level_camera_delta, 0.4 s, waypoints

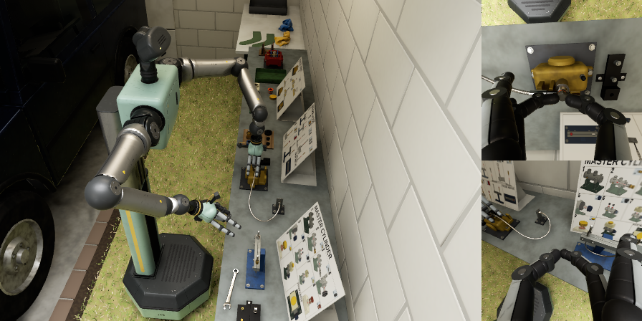R -21 1156 998, 75 58 32, 39 0 -92, 0, tips 0 -10 144, 23 93 137, 0 4 146, -23 91 138. L 112 1285 1459, 1 100 0, 19 0 98, 8, tips 0 14 129, 23 -80 144, 0 -11 131, -23 -84 143. Base. Camera 1398, 2 65 76, 100 -3 0

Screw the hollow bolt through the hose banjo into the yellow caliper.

R500499500500499500500t500501499i500503497m500497498r500500500 L498501502501600500492t500495498i500501500m500507497r500494496 B500500500
